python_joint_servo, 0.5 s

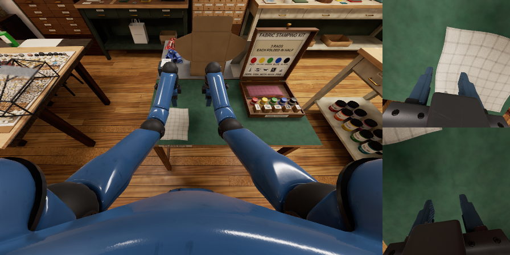R joints -10 49 60 0 -109 -81, 681 -107 888, 0 1 -100, 100 3 0, 50. L joints -10 49 61 0 -110 -78, 678 105 889, 0 0 -100, -100 -2 0, 50. Torso joints 587. Base. Head 0 58. Camera 99 0 1498, 53 0 -85, 0 -100 0
right.servo_j([-0.177, 0.857, 1.053, 0.005, -1.904, -1.418])
right.gripper.move(0.050)
left.servo_j([-0.181, 0.852, 1.064, 0.002, -1.916, -1.370])
left.gripper.move(0.050)
torso.move(0.587)
base.move(0.000, 0.000, 0.000)
head.move(0.001, 1.012)

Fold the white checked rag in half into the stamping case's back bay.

right.servo_j([-0.175, 0.859, 1.046, 0.006, -1.901, -1.420])
left.servo_j([-0.183, 0.855, 1.055, 0.001, -1.912, -1.369])
base.move(-0.067, 0.095, 0.000)
head.move(0.004, 1.012)
